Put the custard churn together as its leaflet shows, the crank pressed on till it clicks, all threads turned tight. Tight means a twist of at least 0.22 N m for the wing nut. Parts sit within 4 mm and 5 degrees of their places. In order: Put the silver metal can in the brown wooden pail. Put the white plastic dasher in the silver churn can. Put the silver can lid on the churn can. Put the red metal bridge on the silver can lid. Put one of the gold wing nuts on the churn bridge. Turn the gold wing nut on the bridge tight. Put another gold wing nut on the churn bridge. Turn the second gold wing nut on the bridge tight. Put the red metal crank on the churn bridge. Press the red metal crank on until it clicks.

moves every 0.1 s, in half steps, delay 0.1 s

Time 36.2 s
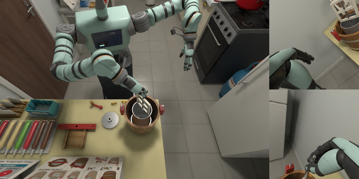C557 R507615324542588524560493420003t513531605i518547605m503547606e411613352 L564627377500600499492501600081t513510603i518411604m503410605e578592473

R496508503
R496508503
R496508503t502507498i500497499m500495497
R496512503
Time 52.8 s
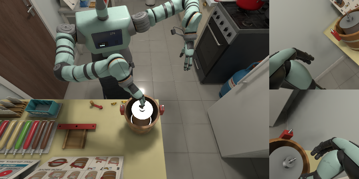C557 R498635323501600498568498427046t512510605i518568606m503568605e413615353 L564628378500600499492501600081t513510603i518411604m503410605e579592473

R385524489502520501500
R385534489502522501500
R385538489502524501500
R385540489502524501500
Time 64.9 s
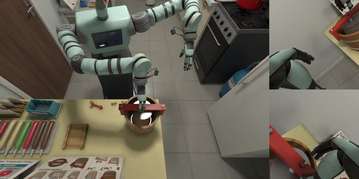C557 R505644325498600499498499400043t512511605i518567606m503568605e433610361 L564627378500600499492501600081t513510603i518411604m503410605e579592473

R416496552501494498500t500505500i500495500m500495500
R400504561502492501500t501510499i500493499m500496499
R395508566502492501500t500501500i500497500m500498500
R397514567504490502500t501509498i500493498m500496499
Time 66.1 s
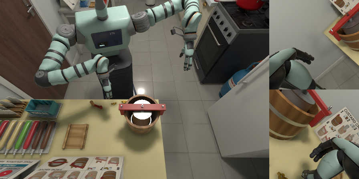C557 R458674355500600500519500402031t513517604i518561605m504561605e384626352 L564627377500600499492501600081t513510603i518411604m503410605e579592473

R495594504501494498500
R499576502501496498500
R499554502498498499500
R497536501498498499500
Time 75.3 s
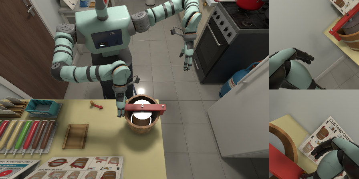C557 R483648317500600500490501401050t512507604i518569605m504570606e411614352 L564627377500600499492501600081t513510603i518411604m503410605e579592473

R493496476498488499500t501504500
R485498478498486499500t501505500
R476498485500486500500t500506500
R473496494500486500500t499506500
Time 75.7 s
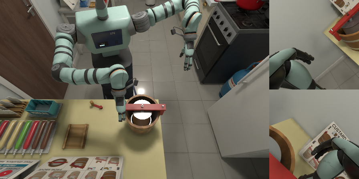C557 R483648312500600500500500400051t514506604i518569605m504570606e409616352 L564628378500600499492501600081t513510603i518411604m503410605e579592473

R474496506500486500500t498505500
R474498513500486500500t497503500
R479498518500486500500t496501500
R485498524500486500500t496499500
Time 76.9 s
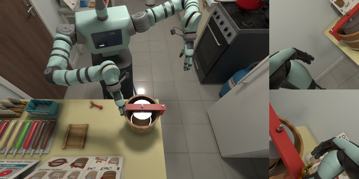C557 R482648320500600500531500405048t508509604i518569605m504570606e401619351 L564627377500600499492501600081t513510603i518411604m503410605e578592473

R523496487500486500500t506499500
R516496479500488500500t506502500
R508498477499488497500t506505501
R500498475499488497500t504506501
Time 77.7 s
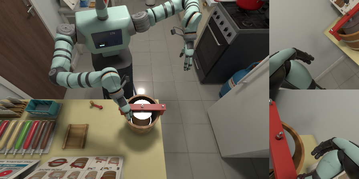C557 R487648313500600500550500413050t518507604i518569605m504570606e404622351 L564627378500600499492501600081t513510603i518411604m503410605e579592473

R473498503500488500500t495504500
R473498512500486500500t494501500
R478498520500486500500t494499500
R484498525500486500500t495497500
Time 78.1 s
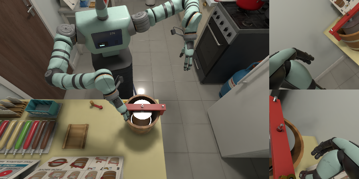C557 R482648313500600500559500419043t515514604i518569605m504570606e398623351 L564627377500600499492501600081t513510603i518411604m503410605e579592473

R491498529500486500500t496495500
R499498531501486498500t498494500
R509498530502486501500t499493500
R517496528502486501500t501493500
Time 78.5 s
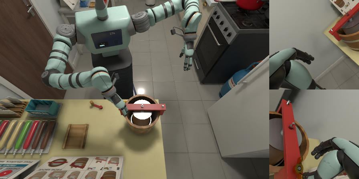C557 R481648319501600500567499426043t510514604i518569605m504570606e394625351 L564627377500600499492501600081t513510603i518411604m503410605e578592473

R522496521500486500500t503493500
R526496514500488500500t505495500
R528496506501488498500t506497500
R528498499501486498500t507500500
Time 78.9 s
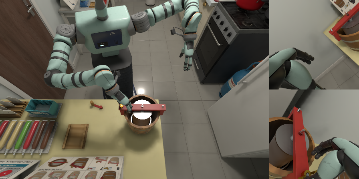C557 R485648322500600500574500433051t508506604i518569605m504570606e398625351 L564627377500600499492501600081t513510603i518411604m503410605e578592473

R522498489498486499500t507503501
R517498482498488499500t505505501
R507496479500488500500t503506501
R500496479501486498500t500508500
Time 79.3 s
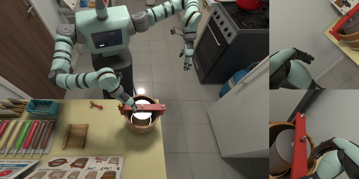C557 R491648321500600500581500441055t515502604i518569605m504570606e403626352 L564627378500600499492501600081t513510603i518411604m503410605e578592473

R491498479498486499500t499508500
R484498484498488499500t497507500
R487496491t496505500
Rt494503500
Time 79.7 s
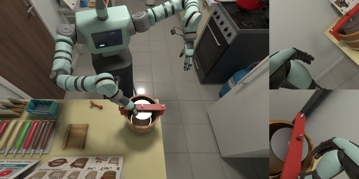C557 R490648316500600500586500449047t518510605i518569605m504570606e403626352 L564627378500600499492501600081t513510603i518411604m503410605e579592473

hold
Rt494500500
R495498502500498500500t495498499
hold
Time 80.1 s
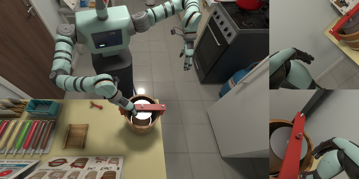C557 R490648316500600500587500450044t514513605i518569605m504570606e403626352 L564627378500600499492501600081t513510603i518411604m503410605e579592473

Rt497496499
Rt497496500
R487496499500494500500t497496500
R478496499500488500500t498496500
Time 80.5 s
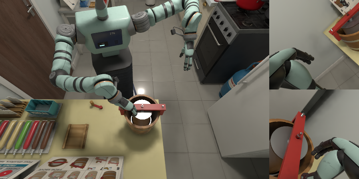C557 R489648316500600500587500450045t512512604i518569605m504570606e403626352 L564627377500600499492501600081t513510603i518411604m503410605e579592473

R472498505500486500500t498496500
R473498512500486500500t499496500
R476498519500486500500
R484498525501486498500t500495500
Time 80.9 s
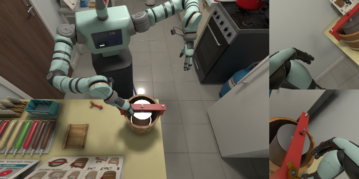C557 R484648316500600500591500459046t511511604i518569605m504570606e398627351 L564627377500600499492501600081t513510603i518411604m503410605e579592473

R492496532501486498500
R500496534500486500500t502496501
R508498532500486500500
R515498527500486500500t504498501
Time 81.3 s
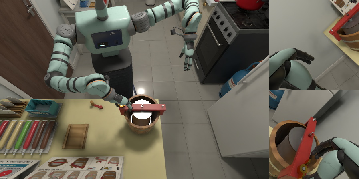C557 R483648322500600500595500469049t509508604i518569605m504570606e395629352 L564627377500600499492501600081t513510603i518411604m503410605e578592473

R521496521502488501500t505499500
R524496515502488501500t506501500
R526496507500486500500t506503500
R526496498498486499500t505506500
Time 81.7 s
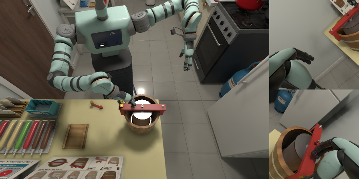C557 R487648326500600501598501479054t511503604i518569605m504570606e399629352 L564627377500600499492501600081t513510603i518411604m503410605e578592473

R523496492499488497500t504507500
R516498484501488498500t501508500
R507498479500486500500t499508500
R498498478498486499500t497508500
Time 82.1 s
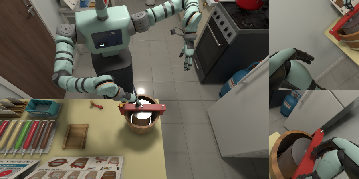C557 R492648325500600501599500489052t517505604i518569605m504570606e406628352 L564627378500600499492501600081t513510603i518411604m503410605e578592473

R488498480498488499500t496506500
R480498482500488500500t495504500
R474496490500486500500t495501500
R471496498498486499500t495498500
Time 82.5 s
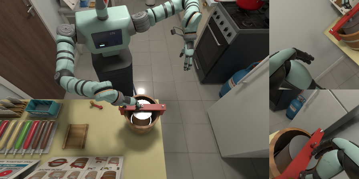C557 R491648320500600501600500499043t516514604i518569605m504570606e408627353 L564627378500600499492501600081t513510603i518411604m503410605e579592473

R470498504500486500500t496496500
R471498511500486500500t496494500
R475498520500486500500t498493500
R478498527500486500500t499492500
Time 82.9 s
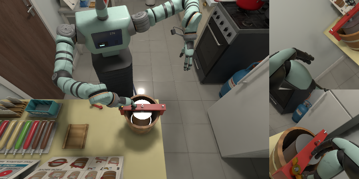C557 R486648320500600500599500510042t511515604i518569605m504570606e404628352 L564627377500600499492501600081t513510603i518411604m503410605e579592473

R487498532500486500500t501492500
R495496534502486501500t502493500
R503496531502488501500t504495500
R513496530500488500500t505498500
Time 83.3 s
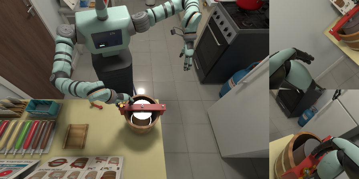C557 R483649326500600500598500521050t508507604i518569605m504570606e401630352 L564627377500600499492501600081t513510603i518411604m503410605e578592473

R520496522500486500500t506500500
R524496515501486498500t507503501
R524496506501488498500t506505501
R523498499500488500500t504507501
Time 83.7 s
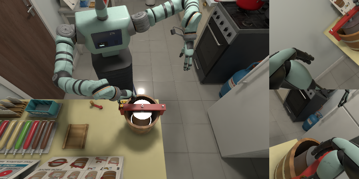C557 R487648331500600500595500531055t512502604i518569605m504570606e406630353 L564627377500600499492501600081t513510603i518411604m503410605e578592473

R519498490500486500500t501509500
R513498484500486500500t499509500
R506498481498486499500t497508500
R499496481498488499500t495505500
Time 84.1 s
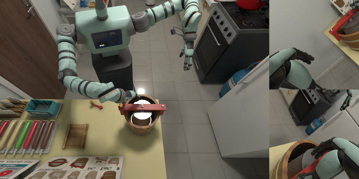C557 R492649329500600501591500540049t518508605i518569605m504570606e413627354 L564627378500600499492501600081t513510603i518411604m503410605e578592473

R495488488t494503500
R496480495t495503500i500497500m500496500
R494474499t497506500i500491500m500491500
R487468502t499510500i500488500m500487500
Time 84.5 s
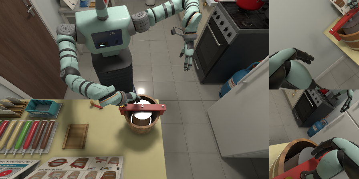C557 R492647326500600501589500545042t514515605i518569605m504569606e417624354 L564627377500600499492501600081t513510603i518411604m503410605e579592473

R473474503i500488500m500488500
R459482500t500504500i500495500m500494500
R454488497
R455492498t501511497i500493498m500496498
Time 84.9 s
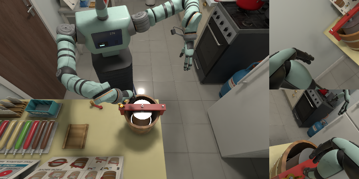C557 R487642326500600500589500545020t513523605i517556605m504556606e412623353 L564627378500600499492501600081t513510603i518411604m503410605e579592473

R464496499t500501500i500498500m500499500
R475496500t501509498i500493499m500496499
Rt499496501i500501501m500501501
Rm500501500
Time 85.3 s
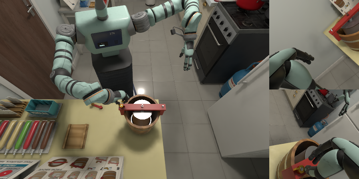C557 R479641325500600500589500545013t513528604i518553605m504553605e405624352 L564627377500600499492501600081t513510603i518411604m503410605e578592473

hold
hold
R495506502500484500500i500501500
R495516502500470500500
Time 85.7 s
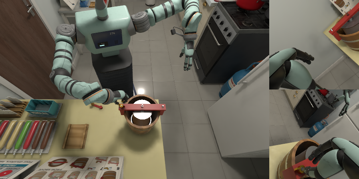C557 R479641325500600500589500545016t513525604i518553605m504554605e405624352 L564627377500600499492501600081t513510603i518411604m503410605e578592473

R496522503500474500500
R498524504500486500500
R496522503
R496516503500502500500
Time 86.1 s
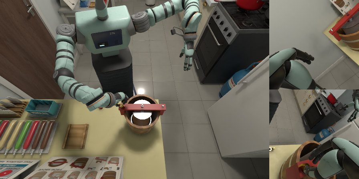C557 R479646325500600501580500560017t513525604i518554605m504554605e409625352 L564628377500600499492501600081t513510603i518411604m503410605e578592473

R498508504500524500500
R501500503500548500500
R499496502498560499500
R498496504498562499500
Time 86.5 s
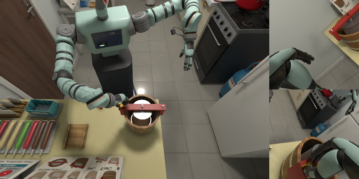C557 R479649325500600501590500544017t512525604i518554605m504554605e404629352 L564627377500600499492501600081t513510603i518411604m503410605e578592473

R498498504501562498500e463518500
R499498502501564498500t502501500
R500496500500564500500m500498500
R499498502500562500500
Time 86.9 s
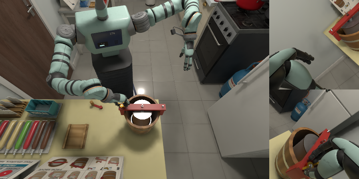C557 R480649325500600500600500497019t511524604i518554605m504556606e395632352 L564627378500600499492501600081t513510603i518411604m503410605e579592473

R499498502500564500500t503501500m499497499
R500498500501564498500e496490498
R500498500499564497500t504502500m499496499
R498496499500562500500t505503500m499496499
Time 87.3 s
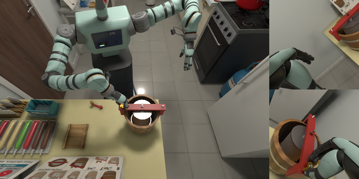C557 R480649325500600500587500452020t510523605i518554605m504556606e392629352 L564627378500600499492501600081t513510603i518411604m503410605e579592473

R498496499500556500500t507503500
R498498499500548500500t508504499m499495498
R496498500500538500500t510505499
R496498500500526500500t511506499m499494498
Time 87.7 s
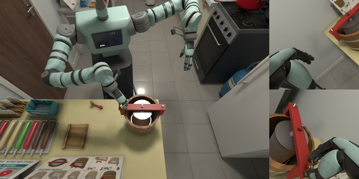C557 R481649325500600500561500420021t507522605i518554605m504556606e394624351 L564627378500600499492501600081t513510603i518411604m503410605e579592473

R496498500500516500500t512506499
Rt513507499m498493498
Rt514507499
Rt515508499m498492497
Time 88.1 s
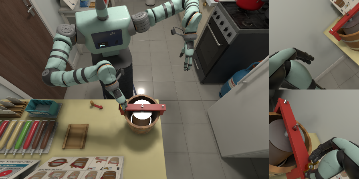C557 R481649325501600500551500414021t507522604i518554605m505557606e396623351 L564627378500600499492501600081t513510603i518411604m503410605e579592473

R495498502500498500500t516508499 Lt500498501i500502501m500503500
R495498502500480500500t517509499m498491497 Lt500492501i500508501m500508500
R494496503500462500500t517509498 Lt500489501i500511501m500512500
R494496503500454500500t517509498 Lt500488500i500512500m500512500
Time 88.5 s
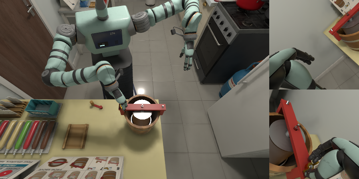C557 R481649325501600500557500418020t509522605i518554605m504556606e395624351 L564627377500600499492501600081t513508604i518414605m503414605e579592473

R495492502500454500500t515509497m499491496 Lt500488500i500511500m500512500
R496474503500472500500m499491496 Lt500488500i500511500m500512500
R495456504500492500500m500491496 L496494503t500486500i500512500m500512500
R478450506500502500500t507509497 L488484498t500495500i500502500m500501500
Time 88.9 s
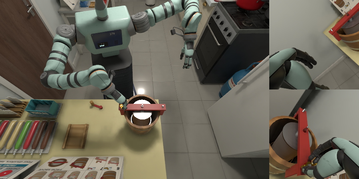C557 R480647325500600500579500439019t518523605i518554605m502555606e392626351 L564628377500600499492501600052t513493605i518429606m503429605e578592473

R450458507500508500500t496501500m501497498e465484501 L473480487t501482497i500510499m500505499
R419466506500510500500t490495502m501505502 L444490469t500499500i500504500m500504500
R395472504500512500500t489494502m501507503 L417502452t500499500
R382474503502516501500 L400512445500502500500t500496500i500504500m500502500
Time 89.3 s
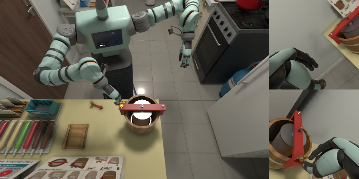C557 R471638326501600500577499436010t520529603i518554605m503549603e384621352 L558625374500600499492501600029t513479604i518439605m504436605e579591467

R376474505502520501500 L391520445t501480494i500514496m500506498
R374474508502520501500 L387524452500502500500t500501500i500499500m500501500
R373476510502520501500t499499500e400478552 L385524460e477484389
R374476508502522501500e407476561 L382526465497504501500i500492502
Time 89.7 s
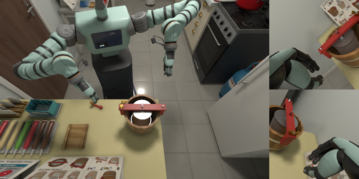C557 R444633327501600499567499426016t513525604i518554605m504554605e360616359 L535630362500600500493500600014t513470602i518447604m504441604e579589445

R374476508502522501500e414472569 L381528471
R374478508502522501500 L381534480500504500500
R376478509502520501500 L382540490
R379480509502518501500 L386550499499502502500
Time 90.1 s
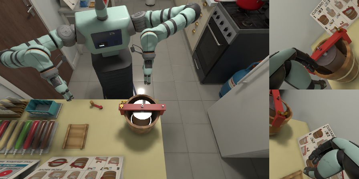C557 R417629328501600499554499416017t513525604i518554605m504554605e339610376 L509637355501600500496500600030t513482604i518439606m504439605e569586421

R386482508502516501500 L393558507499504502500
R402488508501512503500 L406572517
R423494508501508503500 L422586521
R451504505502506501500 L445602518499504502500
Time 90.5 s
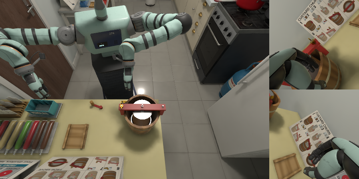C557 R392626329501600500544499410017t513525604i518554605m504554605e328595400 L485651356501600500497500600031t513482604i518439606m504439605e554588401

R476514503500504500500 L465612513
R492512502 L482618508
R498502504 L493614505500502500500
L500598504
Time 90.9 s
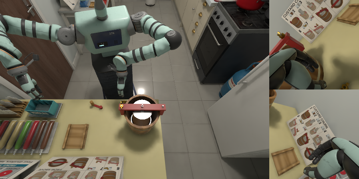C557 R385628330501600500541500409017t513525604i518554605m504554605e329585409 L476675358500600500499500600031t513482604i518439606m504439605e545604390

L504580505
L505558503
L504540502
L503520504
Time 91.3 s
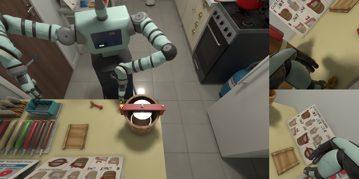C557 R385628330501600500541500409017t513525604i518554605m504554605e329585409 L475694359501600501500499600031t513482604i518439606m504439605e543619388

hold
hold
L502496501
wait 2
R503496504
R504496505 L504496502
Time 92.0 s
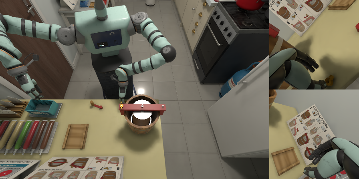C557 R385628330501600500541500409017t513525604i518554605m504554605e329585409 L476697359501600500500500600031t513482604i518439606m504439605e543621388

hold
hold
hold
L504512505499502502500e500506500
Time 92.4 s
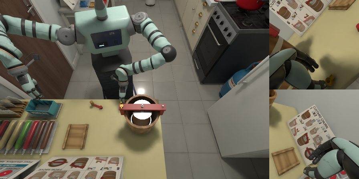C557 R386628330501600500541500409017t513525604i518554605m504554605e329585409 L476696359501600500500500600031t513482604i518439606m504439605e544621388

L506530506
L506538506
L503538504t500498500i500504500m500503500
L503532504t500496500i500506500m500505500
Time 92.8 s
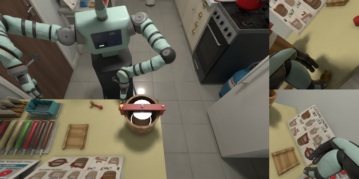C557 R386628330501600500541500409017t513525604i518554605m504554605e329585409 L477703359500600500501500600031t513482604i518439606m504439605e544625389

L503524504t500496500i500506500m500505500
L502512501t500496500i500506500m500505500
Lt500497500i500506500m500505500
Lt500497500i500506500m500505500
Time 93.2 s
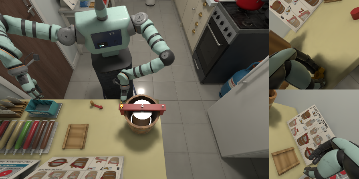C557 R386628330501600500541500409017t513525604i518554605m504554605e329585409 L477708359500600500501500600020t513478604i518446606m504445605e543630389

Lt500497500i500507499m500505500
Lt500496500i500507499m500505500
Lt500501500i500501499m500505500
Lm500505500
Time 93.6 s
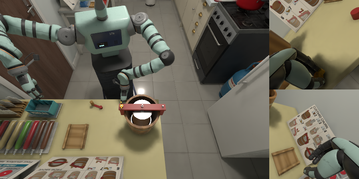C557 R386628330501600500541500409017t513525604i518554605m504554605e329585409 L477708359500600500501500600012t513476605i518452606m504451606e543630389

Lt500496499i500503499m500501499
Lt500491498i500505499
Lt500493499i500504500m500499499
L501496503t500494499m500501499
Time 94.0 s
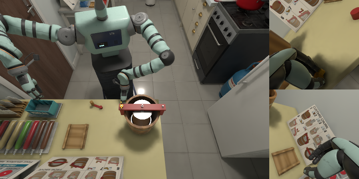C557 R386628330501600500541500409017t513525604i518554605m504554605e329585409 L477708359500600500501500600011t513476604i518453605m503451605e543630389

L501494503i499503499
L501490503
L501478503i499504498
L502460501500502500500
